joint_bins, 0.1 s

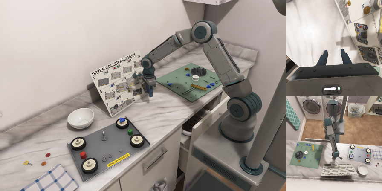R joints 8 39 22 95 -19 50 -45, 598 71 89, 0 -1 -100, 92 -38 0, 43. Torso joints 605. Base. Camera -138 803 821, 60 -55 -59, -70 -72 -4

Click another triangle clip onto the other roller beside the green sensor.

136 129 127 126 129 129 121 99 128 128 128 128
